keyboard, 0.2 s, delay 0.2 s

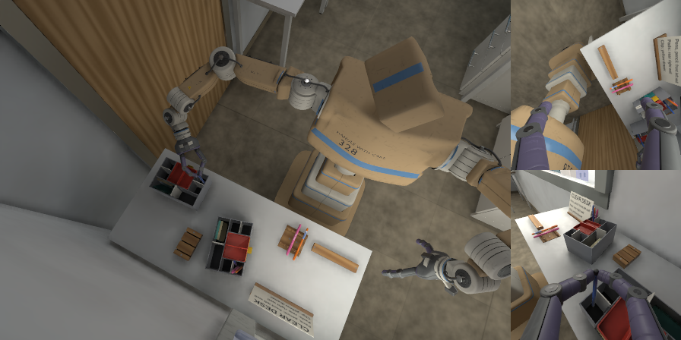R -224 1110 340, 30 53 -79, -93 0 -36, 1, tips 0 -9 145, 0 8 146. L 445 932 23, -20 96 20, -79 -3 -61, 126, tips 0 75 146, 0 -74 147. Base. Camera 1316, 0 95 30, 100 0 0

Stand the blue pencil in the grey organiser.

R> d3 f13 s5 i2 j1 x1
